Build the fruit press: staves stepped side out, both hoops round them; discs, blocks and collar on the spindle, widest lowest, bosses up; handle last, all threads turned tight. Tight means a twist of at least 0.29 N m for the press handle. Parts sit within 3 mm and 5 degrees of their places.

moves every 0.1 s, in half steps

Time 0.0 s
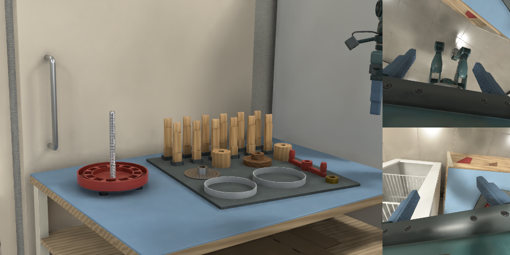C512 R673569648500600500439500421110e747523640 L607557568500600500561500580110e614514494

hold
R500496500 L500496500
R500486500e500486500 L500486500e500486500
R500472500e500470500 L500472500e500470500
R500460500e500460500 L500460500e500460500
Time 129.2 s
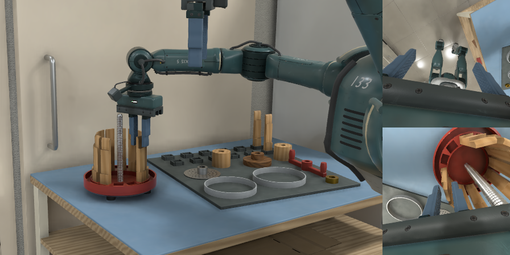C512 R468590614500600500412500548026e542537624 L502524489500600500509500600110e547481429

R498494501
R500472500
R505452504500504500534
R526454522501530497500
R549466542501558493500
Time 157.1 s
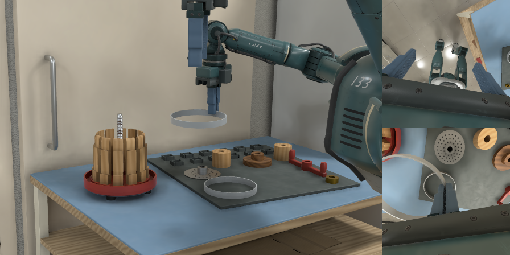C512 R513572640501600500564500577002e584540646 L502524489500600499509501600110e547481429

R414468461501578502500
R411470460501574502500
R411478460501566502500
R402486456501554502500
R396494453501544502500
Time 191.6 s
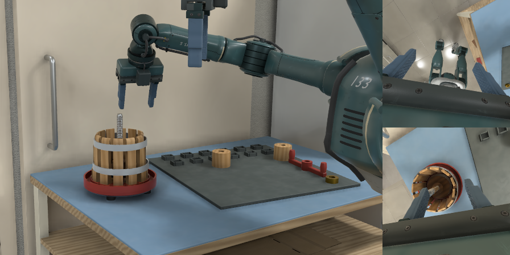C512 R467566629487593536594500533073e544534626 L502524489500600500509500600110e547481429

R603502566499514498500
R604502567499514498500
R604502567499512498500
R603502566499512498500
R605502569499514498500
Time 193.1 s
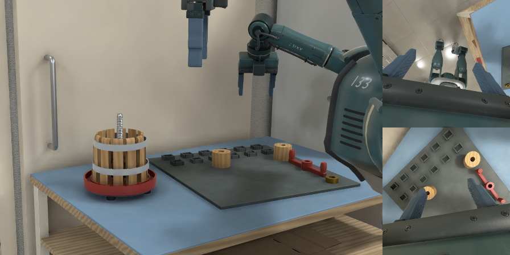C512 R551566684501593537600500496079e617545644 L502524489500600500509500600110e547481429

R599516561502512499500
R586544555502510499500e556518478
R567576542500508500500
R541602528
R520612512
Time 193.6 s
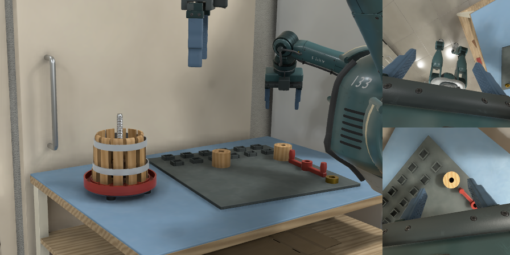C512 R572582697504593537599500488079e631548638 L502524489500600500509500600110e547481429

R509608504e516510491
R506594503e507512496
R503568501e502508499
R502546499e501508497
R500520500e498500501
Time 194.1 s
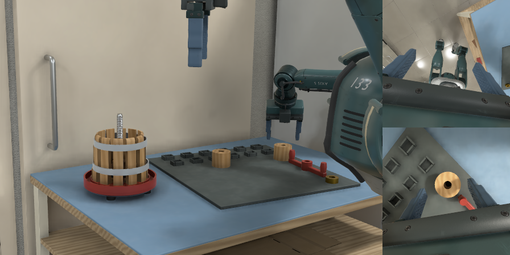C512 R573604698505593537599500488079e633551637 L502523489500600500509500600110e547481429

R500506500e500498500
hold
hold
R503520501
R504538503
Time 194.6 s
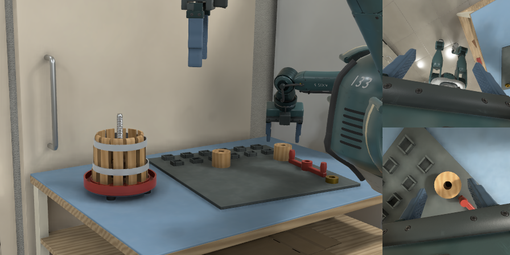C512 R573607698504593537599500488079e633550637 L502524489500600500509500600110e547481429

R504542503
R500532500500500500460
R499518498500500500460
R500506500500500500460
R500500500500500500460
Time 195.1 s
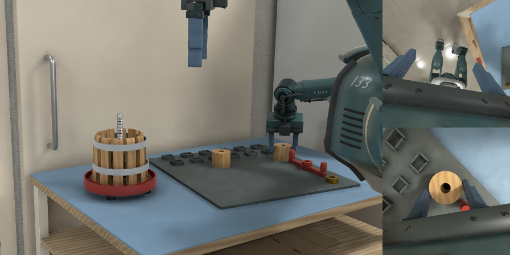C512 R574614698505593537599500487056e633550637 L502524489500600500509500600110e547481429

R500500500500500500460
R500500500500500500490
R500494500500500500490
R499474498500500500490
R492450493500498500500e503502498
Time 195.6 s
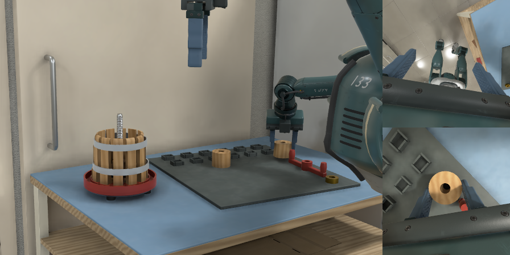C512 R573610698505593537599500488055e633550637 L502524489500600500509500600110e547481429

R464438472500494500500e493500504
R434438452500490500500e481494511
R415448438500488500500e462494519
R406456431500486500500
R403458429500484500500
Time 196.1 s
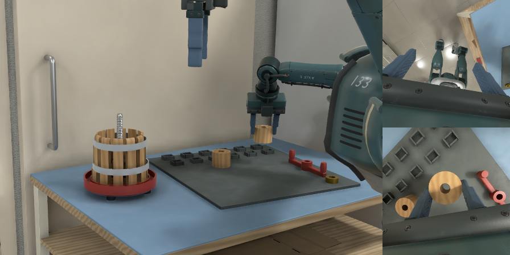C512 R553595683500593538600500499055e626549640 L502523489500600500509500600110e547481429

R405458429500484500500
R404458428500486500500
R403458426500486500500
R404460428500486500500
R404460428498484501500
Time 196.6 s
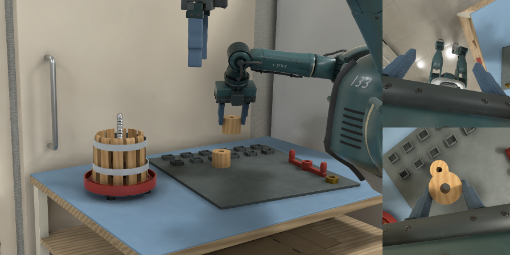C512 R527584663495592538599500512055e606544646 L502524489500600499509501600110e547481429

R403458429500484500500
R405458429500486500500
R405458429500486500500
R404458428500484500500e401468482
R404458428500484500500e403462474
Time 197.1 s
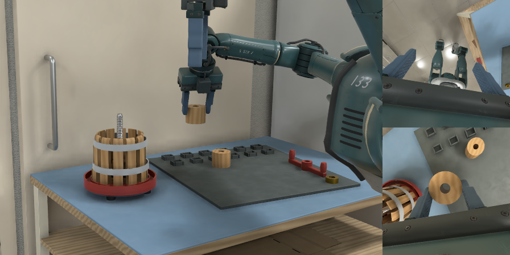C512 R501573643491593536596499527055e579537644 L502524489500600499509501600110e547481429

R405458429501486502500
R405460429499486503500
R408462430498486501500
R418470440500488500500
R430482457501492502500
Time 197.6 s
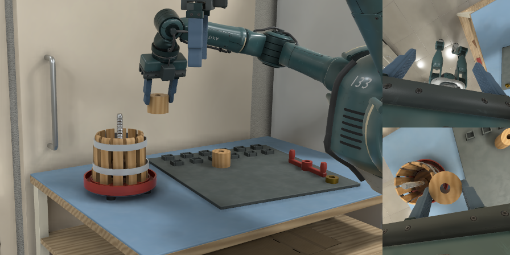C512 R477563625486593535593499538055e555529633 L502524489500600500509500600110e547481429

R446492478
R458498491
R477500497
R493500499
hold
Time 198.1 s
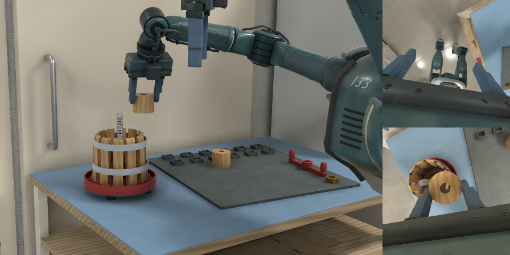C512 R470563623485593534592500539055e547528627 L502524489500600500509500600110e547481429

hold
hold
hold
R475498496
R446498494
R430500489502500499500
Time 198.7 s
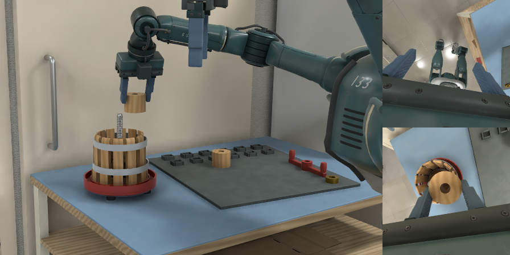C512 R462562622486593534592500539055e543527622 L502524489500600500509500600110e547481429

R432502490
R456510495
R478518498
R493526499
R498532501
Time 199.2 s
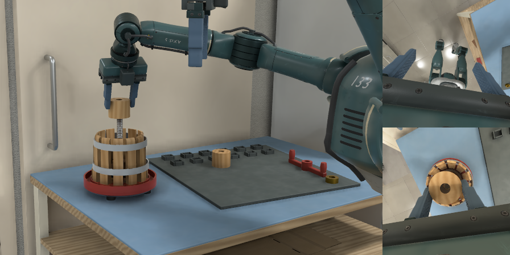C512 R454567621486593535592499538055e534528613 L502523489500600500509500600110e547481429

R497548499
R499562498
R499572498
R499572498
R499572498
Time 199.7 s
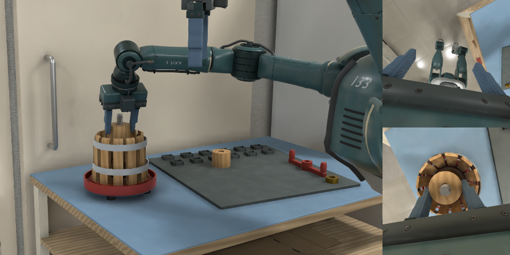C512 R454584621486593535592500538055e535536616 L502524489500600500509500600110e547481429

R499572498
R499560498
R499544498
R499522498
hold
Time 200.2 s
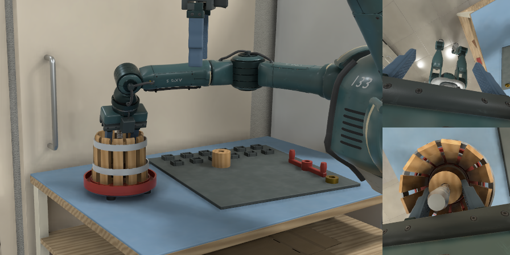C512 R454596621486592536592500538055e535542616 L503523489500600500509500600110e547481429

R499506498
hold
R499506498497498499510
R499506498497498499507
hold
hold
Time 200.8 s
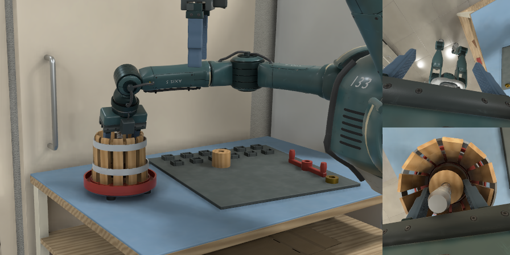C512 R454597621486593534592500539062e535542616 L502524489500600500509500600110e547481429

R501494502
R499474503
R499448503
R500426500
R504412503
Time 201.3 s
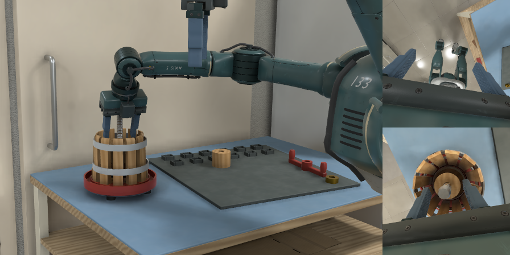C512 R454584621485593534592500539062e535538616 L502524489500600500509500600110e547481429

R509400511
R518398524502500499517e516450507
R540426555502498499500e538464536
R559464584500496500500e562486561
R570488600500494500500
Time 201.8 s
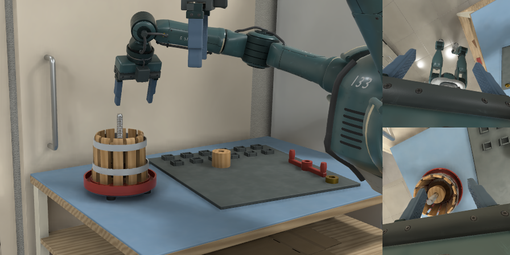C512 R464565635484593534591500541079e543528624 L502524489500600500509500600110e547481429

R571500602500494500500
R571512598499494498500
R571522598
R566540593500498500500
R562556587500498500500
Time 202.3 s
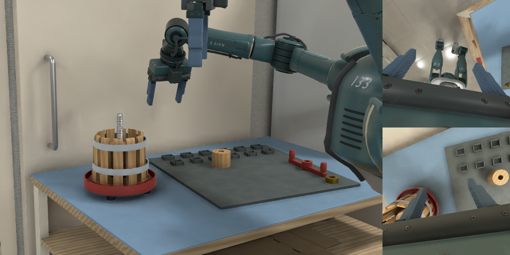C512 R483572662483593534589500545079e564533639 L502524489500600500509500600110e547481429

R560570583
R556574579500498500500
R557578581
R557576576500498500500
R551570570
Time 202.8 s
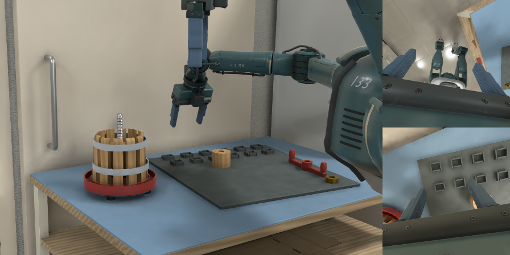C512 R498592683483593533589500546079e579541645 L502524489500600500509500600110e547481429

R544562562
R530544541500498500500
R517530522
R508516509
hold
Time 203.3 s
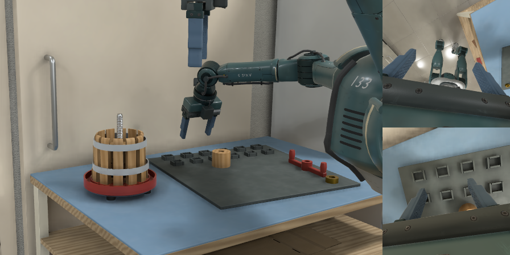C512 R504601692482593533588500547079e583543645 L502524489500600500509500600110e547481429

hold
hold
B501501499
B504505495
B508510489
B512516484
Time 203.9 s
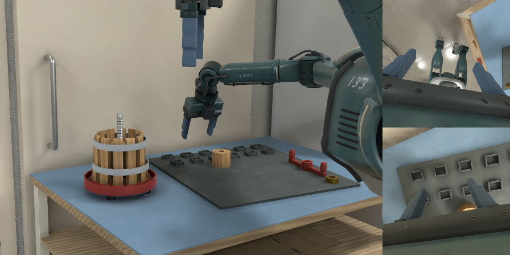C512 R505601691483593534589500545079e583543644 L499523488500600499511501599110e544481428

B516521479
B520525475
B523529471
B525532469
B527533467
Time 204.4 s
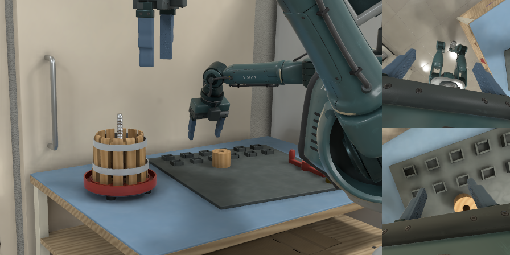C512 R511601686486593535593500536079e584543632 L484524486500600499522500598110e523481422

B528534465
B529535463
B528534465
B527533466
B525532468
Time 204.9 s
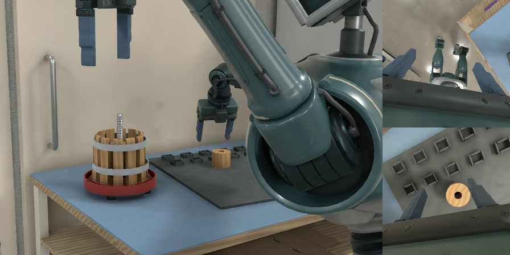C512 R518601681491593537597500523079e583543617 L464524485500600499535500594110e494481417

B522528471
B519525475
B516520479
B513516484
B509511489
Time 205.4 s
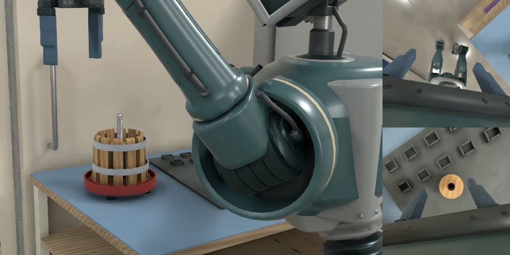C512 R522601677494593537599500515079e581543607 L452524486500600499542500591110e475481415

B504506494
hold
hold
hold
hold
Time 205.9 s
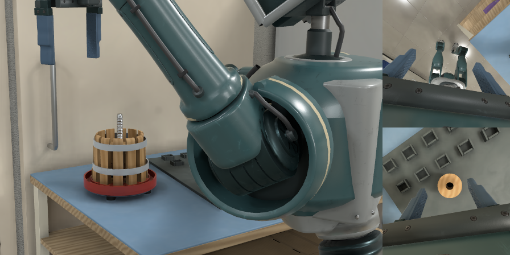C512 R522601676495593537599500514079e581543606 L452524486500600499543500590110e473481415

hold
hold
R506518499
R510538497
R508548498
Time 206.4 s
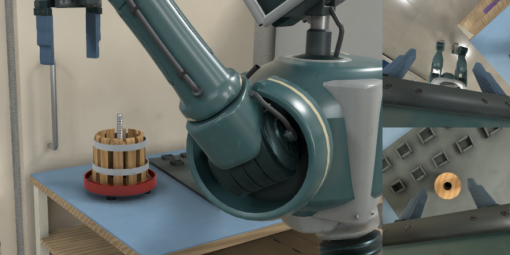C512 R524606676495593537599500514079e581544606 L452524486500600500543500590110e473481415

R503550498
R500544500
R500534500500500500460
R500518500500500500460
R500506500500500500460
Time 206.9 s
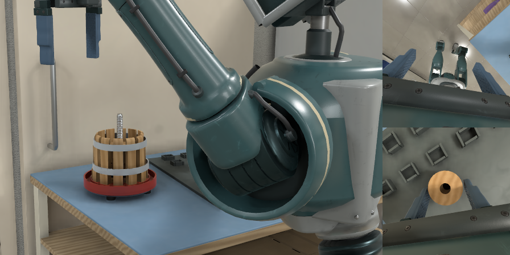C512 R524615676495593537599500514061e580546606 L451524486500600500543500590110e473481415

R499500498500500500460
R499500498500500500460
R500500500500500500490
R500496500500500500490
R497478499500500500490
R490456494500496500500
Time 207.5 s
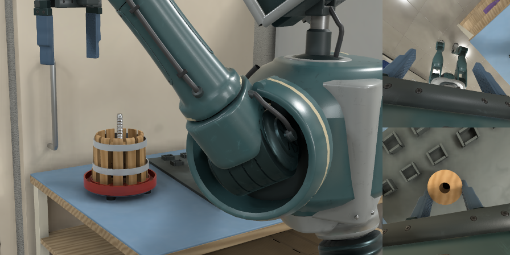C512 R523613676495593537599500514051e580546606 L451524486500600499543500590110e473481415

R468442476500486500500
R446438457500476500500
R430434445500470500500
R426434443500468500500
R423432440498468501500
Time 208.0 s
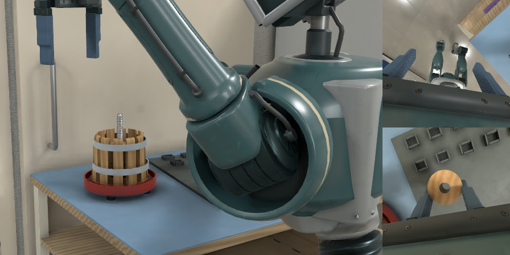C512 R509596664487592536594500535051e581543606 L451524486500600499543500590110e473481415

R423432440498468501500
R423434440500468500500
R425434441499468498500e458476503
R425432439499468498500
R425432441500468500500
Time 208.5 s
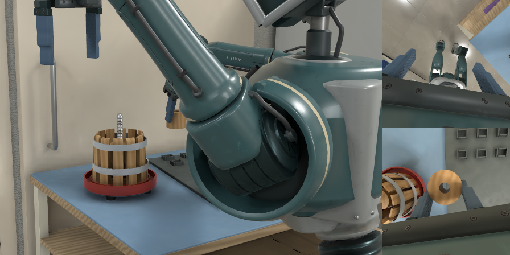C512 R489578648477593530579500562051e571538607 L451524486500600499543500590110e473482415

R425436441500468500500
R430438445498470501500
R438452450498476501500
R448468460500484500500
R460484470
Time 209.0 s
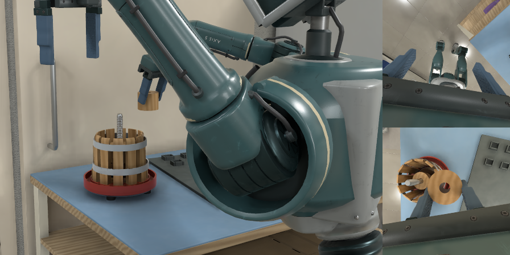C512 R471564634471593523561500579051e557533606 L451524486500600499543500590110e473481415

R471494477501498502500
R484500488
hold
hold
hold
hold
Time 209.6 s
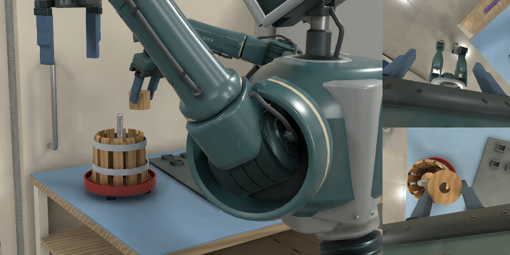C512 R467563631470593523560500580051e554533605 L451524486500600499543500590110e473481415

R481500486
R460500470
R446500457
R446502457
R462510469
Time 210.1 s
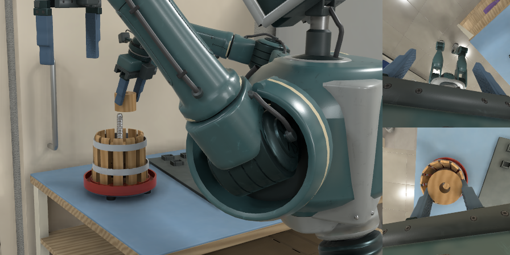C512 R457563623470593523560500580051e545532603 L451524486500600499543500590110e473481415

R480516484
R493520495
R499526498e501500502
R499544498e509510504
R499552498
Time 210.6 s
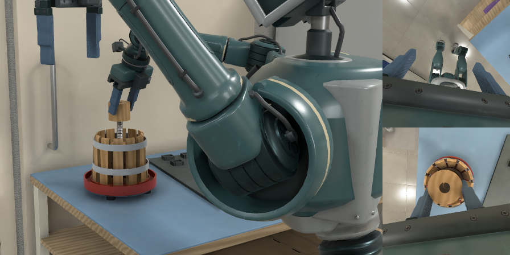C512 R455570621470593523561500580051e544533603 L452524486500600499543500590110e473481415

R499562498
R499564498
R499556498
R499542498
R499522498
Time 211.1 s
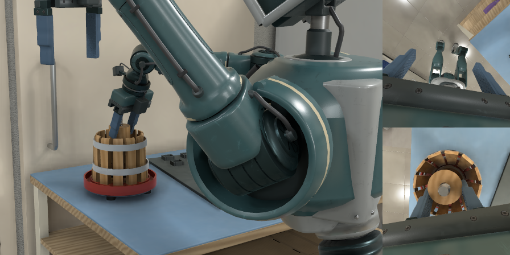C512 R455585621470593523561500579051e546539604 L452524486500600499543500590110e473481415

hold
hold
hold
R497504499499498498511
hold
hold
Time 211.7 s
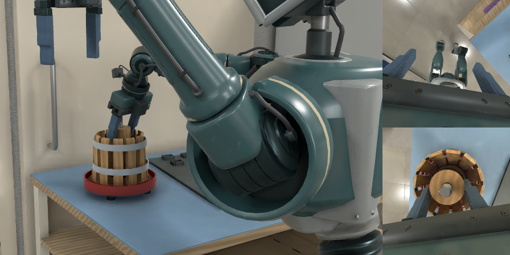C512 R454586621470593522560500580062e545539604 L451524486500600500543500590110e473481415

hold
R503488501
R502466499
R512452500502496503500
R536454503502486508500
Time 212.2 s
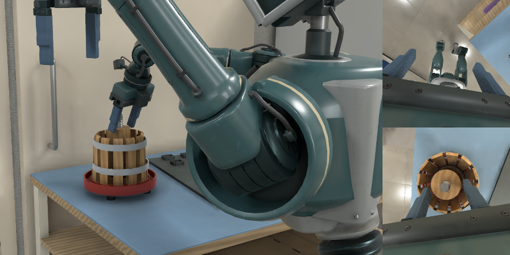C512 R456579621468592522558500582062e547537604 L451524486500600500543500590110e473481415

R563468506503474510460
R582488507503466514460
R588510506504460519460
R587530504505456520460
R570554502505456518460
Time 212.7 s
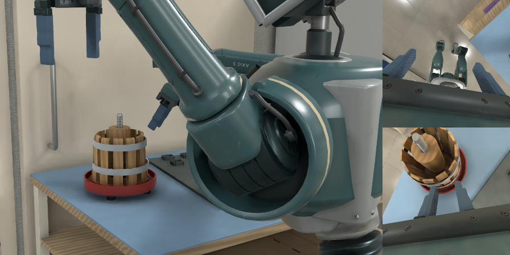C512 R478580622448584512526502597029e578541606 L452524486500600500543500590110e473481415

R542578502504458516467
R521588500504464516500
R511586499503468514500
R502572499501476511500
R488554500501488506500
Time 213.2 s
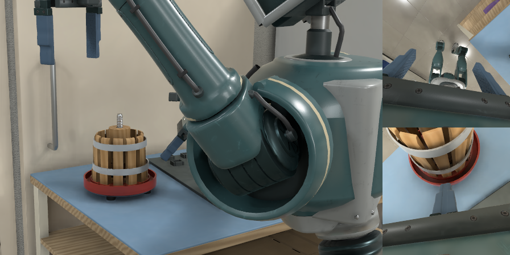C512 R482601622436577498497501600000e588545604 L452524486500600500543500590110e473481415

R477538499501496502500
R476530498
R483520498
R491508500
hold
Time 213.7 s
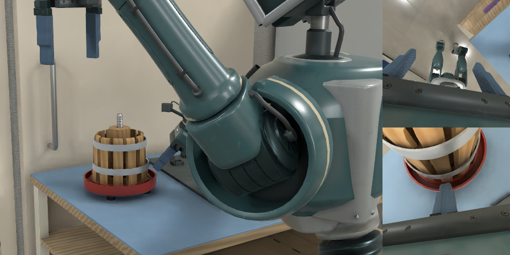C512 R477607622436577497496500600000e583547605 L451524486500600500543500590110e473481415

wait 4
R502498499
hold
hold
hold
R509476504493518492500
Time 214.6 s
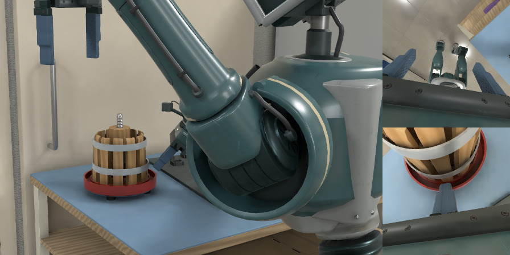C512 R478606622437577498498501600000e583547605 L451524486500600499543500590110e473481415

R517452506488538486500
R517442506485550481500
R514444504481554479525e485482506
R504446503480558477500e468482509
R497450502480562477500e450482510 Le500502500
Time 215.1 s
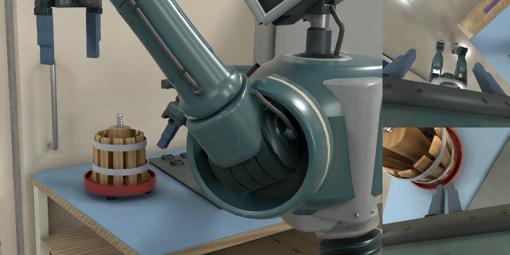C512 R481591623455588511547513588013e581543606 L452524486500600499543500590110e473481415

R494452501480564477500e442482507
R491452500477564476500e434478505
R486458499477564476500
R481468499479564475500
R471482498480562477500
